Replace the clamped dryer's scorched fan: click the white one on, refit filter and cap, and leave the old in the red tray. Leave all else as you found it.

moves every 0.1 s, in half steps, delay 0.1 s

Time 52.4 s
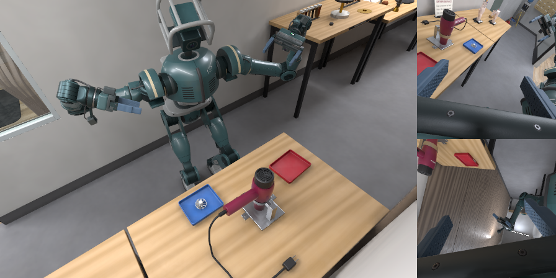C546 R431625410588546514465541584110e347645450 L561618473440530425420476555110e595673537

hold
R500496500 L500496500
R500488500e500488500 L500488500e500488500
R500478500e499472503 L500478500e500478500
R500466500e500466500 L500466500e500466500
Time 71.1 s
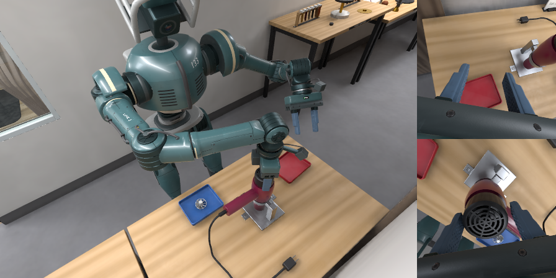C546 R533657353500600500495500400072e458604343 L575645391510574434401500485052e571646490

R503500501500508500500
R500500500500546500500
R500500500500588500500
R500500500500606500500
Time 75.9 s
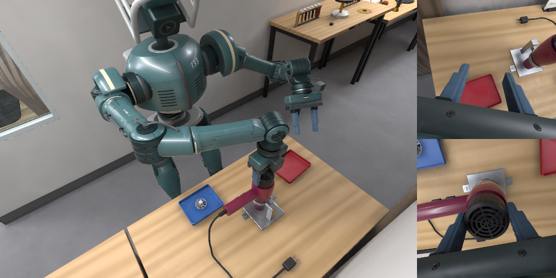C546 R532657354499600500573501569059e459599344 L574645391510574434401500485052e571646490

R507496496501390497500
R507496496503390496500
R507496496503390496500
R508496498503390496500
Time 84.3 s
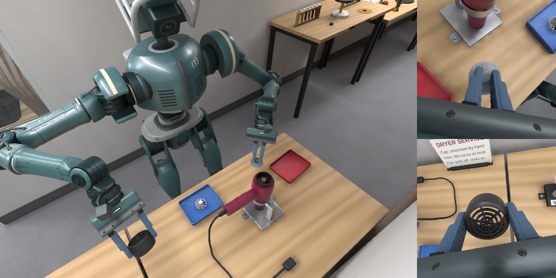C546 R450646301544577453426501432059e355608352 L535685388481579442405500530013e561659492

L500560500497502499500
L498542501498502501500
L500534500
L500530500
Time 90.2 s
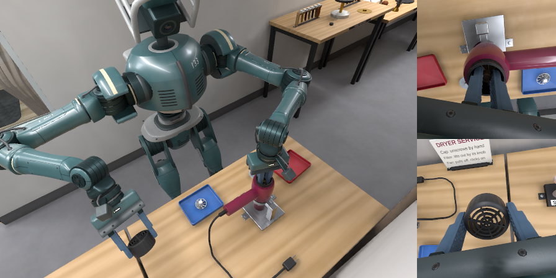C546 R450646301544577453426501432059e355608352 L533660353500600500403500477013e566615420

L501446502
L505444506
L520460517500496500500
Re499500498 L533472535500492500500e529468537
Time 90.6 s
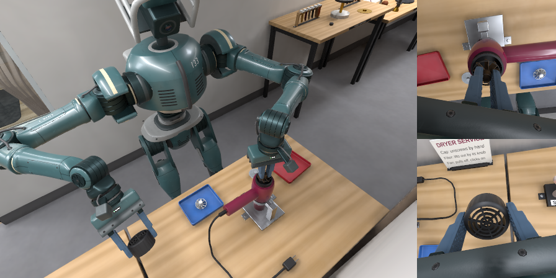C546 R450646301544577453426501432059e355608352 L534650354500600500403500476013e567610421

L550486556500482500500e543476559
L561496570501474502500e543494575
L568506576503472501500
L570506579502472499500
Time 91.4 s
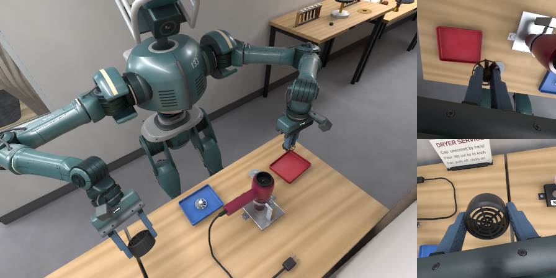C546 R450646301544577453426501432059e355609352 L560649383500600499417499444013e582609453

L549568554500480500500
L537586544
L526598530
L514602515
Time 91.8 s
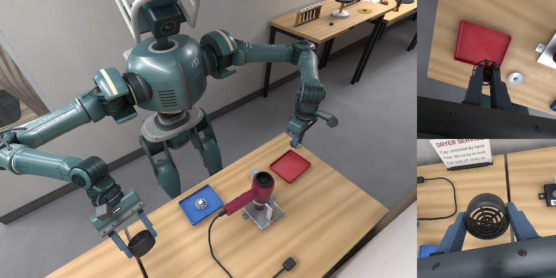C546 R450646301544577453426501432059e355609352 L571667396500600500427500432013e583616471

L506600508
L502590504
L498570501500500500500
L497546499
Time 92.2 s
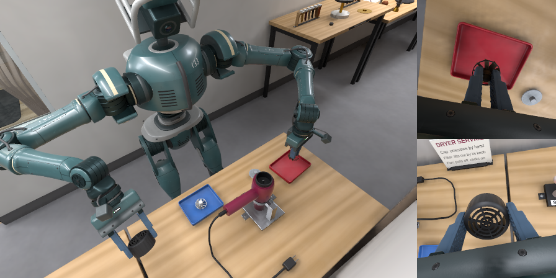C546 R450646301544577453426501432059e355609352 L573688397500600500427500432013e582623471

L500522500
hold
L500500500
hold
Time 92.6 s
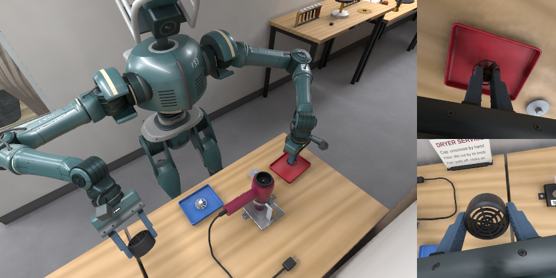C546 R450646301544577453426501432059e355609352 L573692397500600500427500432013e582624471

L500502500
L500512500
L500526500
L500532500
L500528500
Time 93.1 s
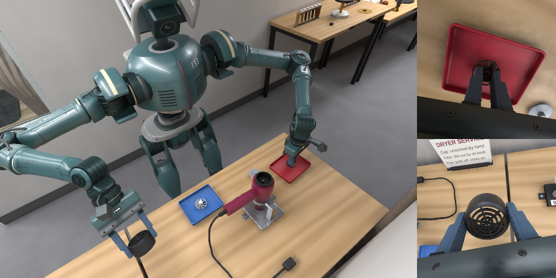C546 R450646301544577453426501432059e355609352 L573697397500600500427500432013e582626470

L500516500
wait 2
L498502501
L500500500500500500517
L500498500
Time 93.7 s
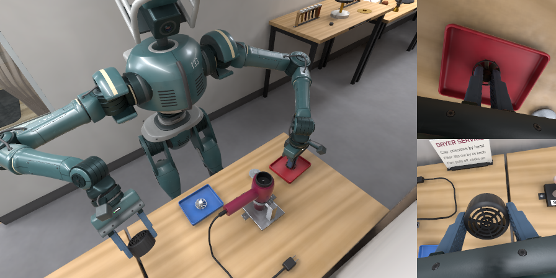C546 R450646301544577453426501432059e355609352 L573698397500600500427500432013e582627470

hold
hold
L500496500
L500482500
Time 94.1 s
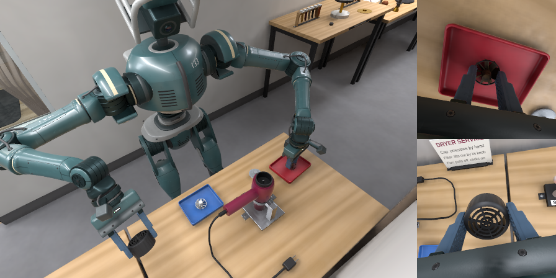C546 R450646301544577453426501432059e355609352 L573698397500600500427500432030e582626470

L497464499
L481446494
L466436490500502500500
L461454488492514497500
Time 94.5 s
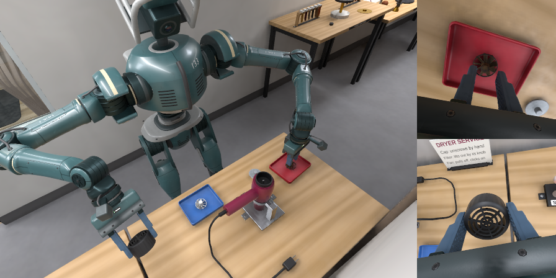C546 R450646301544577453426501432059e355609352 L571691397500600499427500432030e582624470

L462476485484524495500
L452490484481528494500
L441494480480530492500
L433496477479530493500e498500487
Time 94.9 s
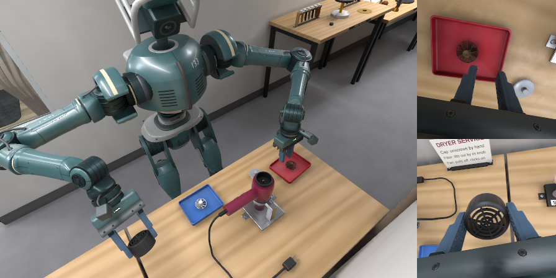C546 R450646301544577453426501432059e355609352 L560683393504599488416497447030e582623470

L430496476479528495500e498502483
L428494475479528495500
L428496475479530493500
L431496474480530492500
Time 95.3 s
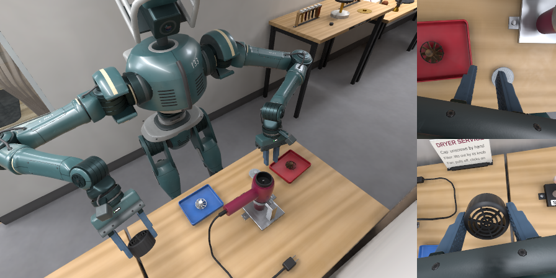C546 R450646301544577453426501432059e355608352 L545682388505596471406495467030e582625466

L431498474481528494500
L430500472479528495500
L431498469481528494500
L426500467490528494500
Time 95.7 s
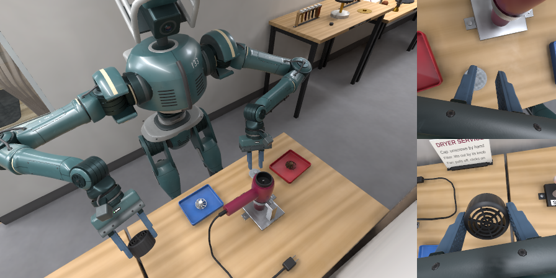C546 R450646301544577453426501432059e355608352 L529682381502590456401497490030e580630458

L421504467504526494500e478510415
L418506465515524495500
L415508464524524495500
L417510463528522493500
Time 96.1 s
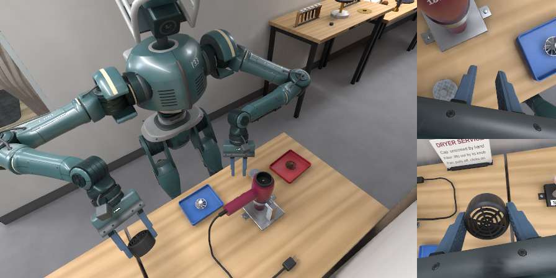C546 R450646301544577453426501432059e355608352 L511683374498592461400502510030e572632435

L418510460528522493500
L419512457527522496500
L422512456527522496500
L428510458524520495500
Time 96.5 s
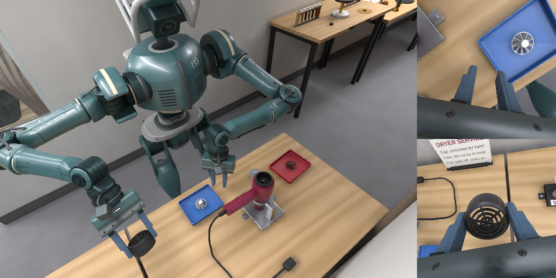C546 R450646301544577453426501432059e355608352 L495685366498598480403503525030e559632418

L435508463522518496500
L451506473516514497500
L467504483510508497500
L484502490506504499500
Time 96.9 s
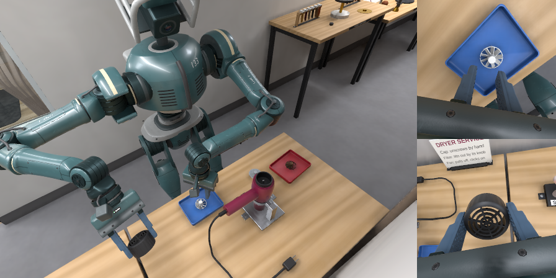C546 R450646301544577453426501432059e355608352 L481687358499600498407500538030e542631404

hold
hold
hold
L502514499
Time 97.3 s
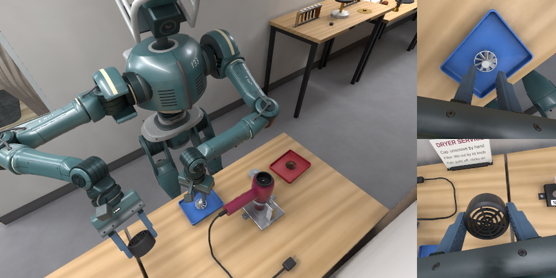C546 R450646301544577453426501432059e355608352 L479688357500600501408500540030e538631402

L502528499
L502536499
L502538499
L500534500
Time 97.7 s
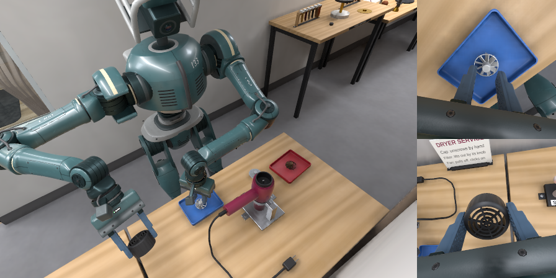C546 R450646301544577453426501432059e355608352 L480693356500600500408500539030e538633403

L500526500
L500514500
hold
L500500500
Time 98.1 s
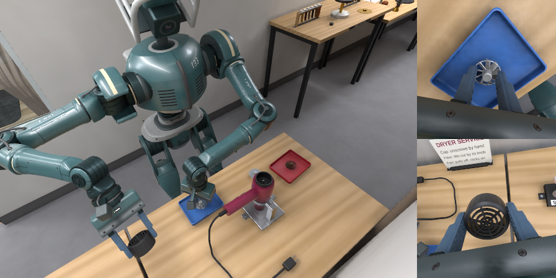C546 R450646301544577453426501432059e355608352 L480698356500600500408500540030e537636404

L500500500500500500470
hold
hold
hold
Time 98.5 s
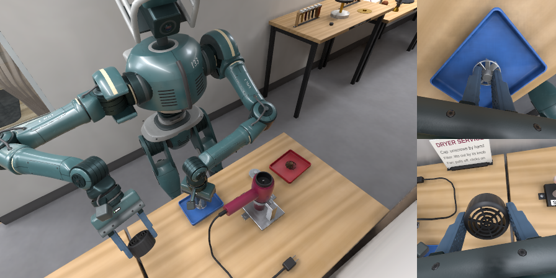C546 R450646301544577453426501432059e355608352 L480698356500600500408500540013e537636404

hold
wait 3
L500482500
L500460500
L502434499
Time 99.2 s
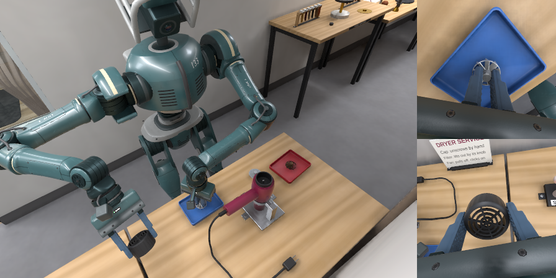C546 R450646301544577453426501432059e355608352 L480696356500600500408500539013e538634403

L502414499
L504402498
L506396499
L513396498
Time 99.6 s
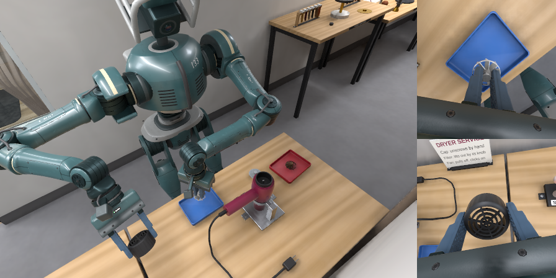C546 R450646301544577453426501432059e355608352 L480676356500600500408500540013e540624401

L523400497500498500500
L541408498500494500500
L556420497502490499500e533436513
L564442495502478499500e538444519
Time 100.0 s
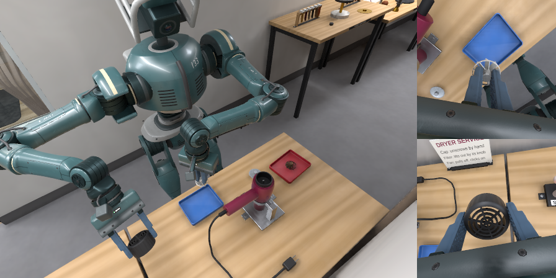C546 R450646301544577453426501432059e355608352 L487655356500600500407500537013e546611403

L569462495500468500500
L578478495500464500500
L589488494499462498500e547484537
L598500494501462497500e546478540
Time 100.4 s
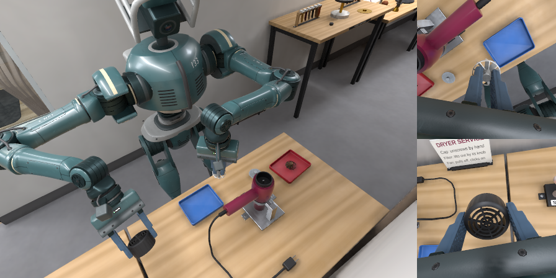C546 R450646301544577453426501432059e355608352 L503647355499600500401499514013e556606410

L602508494502464499500e545488542
L598508494500468500500e539498539
L589508496500470500500
L570506497499476498500
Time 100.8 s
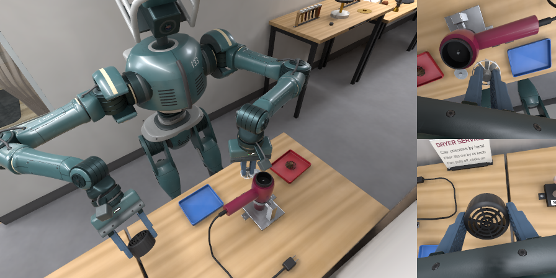C546 R450646301544577453426501432059e355608352 L525648354500600500401500487013e564605418

L546506498499484498500
L521504498
L506500499500498500500
hold
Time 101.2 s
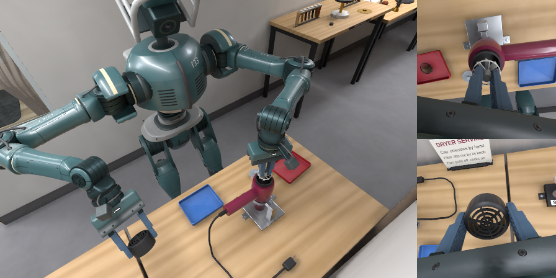C546 R450646301544577453426501432059e355608352 L534649353500600500403500477013e566605420

hold
L497512499
L497524499
L498526501
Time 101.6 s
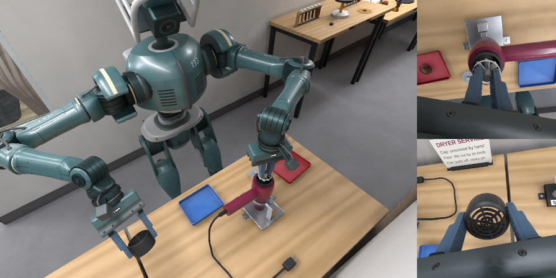C546 R450646301544577453426501432059e355608352 L533651353500600500403500477013e566606420

L500522500
L500514500
hold
hold
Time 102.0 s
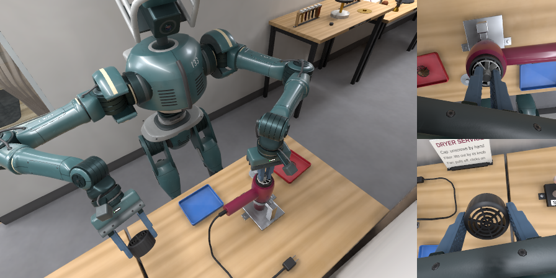C546 R450646301544577453426501432059e355608352 L533654353500600500403500477013e566608420

L501502502
L501506502
L498510501
L498514501
L500516500
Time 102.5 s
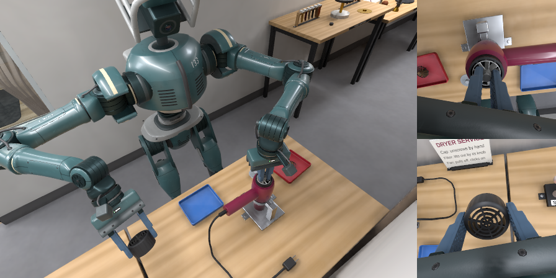C546 R450646301544577453426501432059e355608352 L533656353500600500403500477013e566609420

L501514502
L500510500
hold
hold
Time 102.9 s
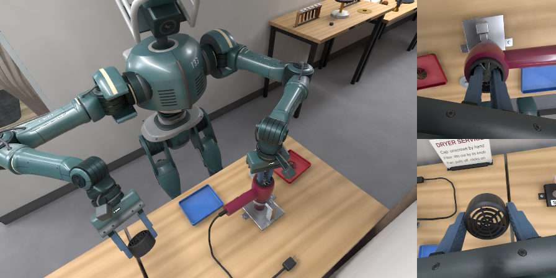C546 R450646301544577453426501432059e355608352 L533658353500600500403500477013e567610421

hold
L500512500
L500524500
L501530502
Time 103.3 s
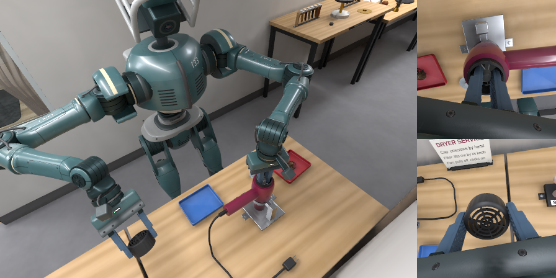C546 R450646301544577453426501432059e355608352 L533660353500600499403500477013e566611421

L499538503
L499542503
L499540503
hold
hold
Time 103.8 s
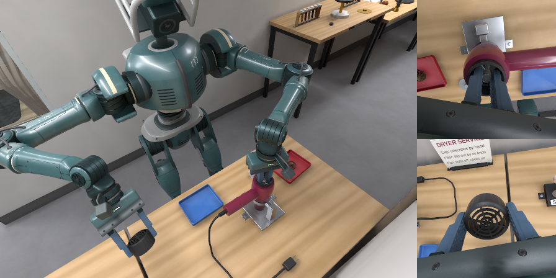C546 R450646301544576453426501432059e355608352 L533660353501600498403500477013e567611421

L499518503
L499498503
L499494503
hold
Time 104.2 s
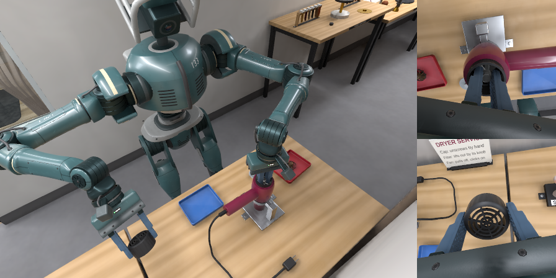C546 R450646301544577454426501432059e355608352 L533660353500600499403500477013e567611421

hold
hold
L498496501
L500498500501500502510
L500500500501500502506
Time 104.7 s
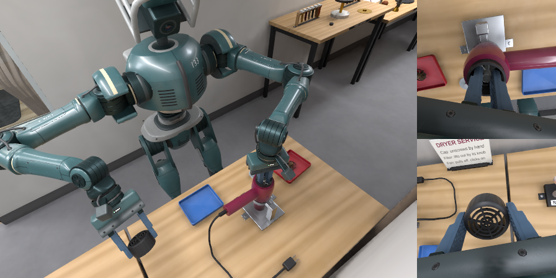C546 R450646301544577453426501432059e355608352 L533660353500600499403500477016e567611421

hold
L500500500
L500496500
L500480500
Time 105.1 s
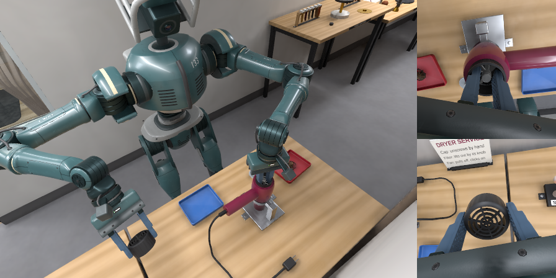C546 R450646301544577453426501432059e355608352 L533660353499600500403499477019e567611421

L499464503
L500454513
L503456530497502499500
L506472548487510500500
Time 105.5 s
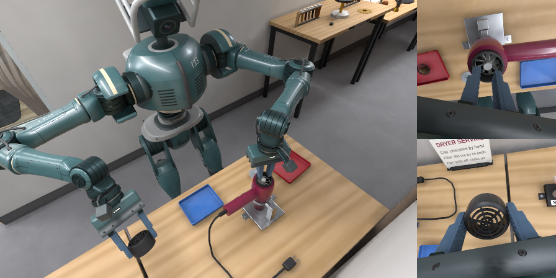C546 R450646301544577453426501432059e355608352 L533651355500600499403500477019e567608421

L505490569479518502500
L506502584474520502500
L506510593474522502500
L505522587474522502500
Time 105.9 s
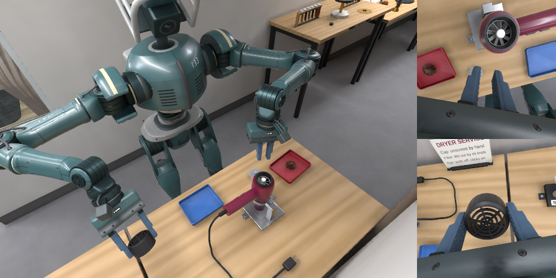C546 R450646301544577453426502432059e355608352 L535650372499598482401497490019e577608438

L502538572472522503533
L501556555472524503500
L500572540472524503500
L498584523472522503500
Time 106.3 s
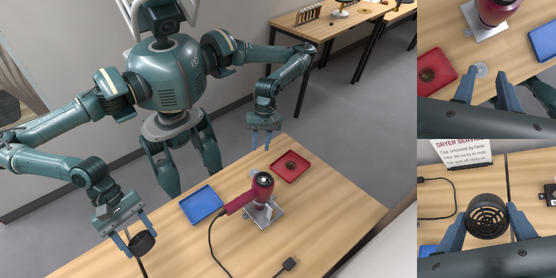C546 R450646301544577453426501432059e355608352 L535662387492591460401496511039e583617470

L497592513472522503500
L496592506474520502500
L496586502476518501500e488526535
L497566499483514502500e495514521
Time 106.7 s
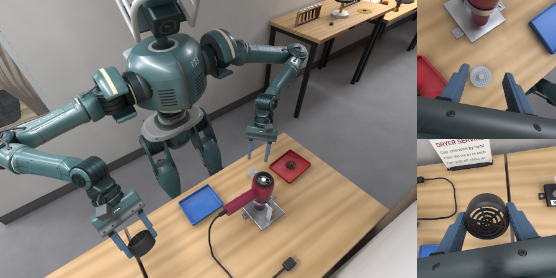C546 R450646301544577453426501432059e355608352 L535682388484582445404499527052e581624483

L497544499489510501500
L499522498494504501500
hold
hold
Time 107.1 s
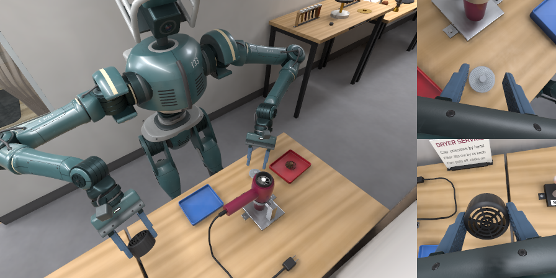C546 R450646301544577453426501432059e355608352 L535688388481579441405500531052e580626484

hold
L501512497500500500478
L501524497
L499534498
L499536498
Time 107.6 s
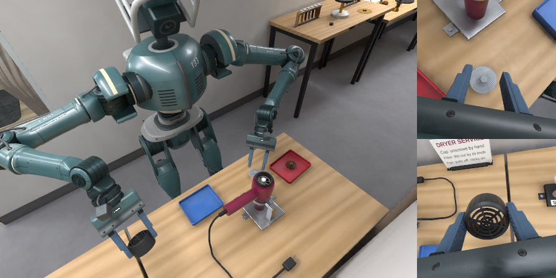C546 R450646301544577453426501432059e355608352 L535691388481579441405500531034e580628483

L500532500
L500526500
L500514500
hold
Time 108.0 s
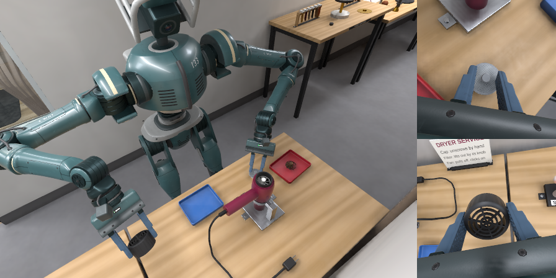C546 R450646301544577453426501432059e355608352 L535698387480579441405500531030e579631482

hold
L500500500500500500470
hold
hold
